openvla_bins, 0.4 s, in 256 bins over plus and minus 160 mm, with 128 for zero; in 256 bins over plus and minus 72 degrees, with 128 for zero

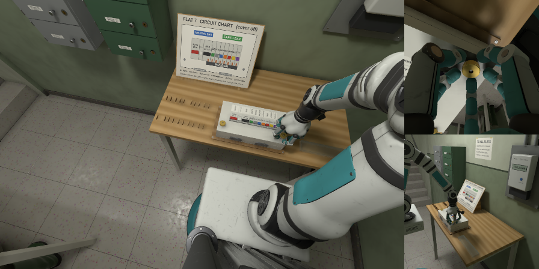R 356 3 744, 0 44 90, -67 67 -33, 36, tips 0 -26 146, 24 -8 146, 16 21 146, -15 21 146, -25 -7 146. Base. Camera 760, 0 -44 -90

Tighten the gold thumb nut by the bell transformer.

128 129 128 128 128 129 41 128 134 128 122 130 128 125 123 128 131 124 128 134 130 128 128 128 128
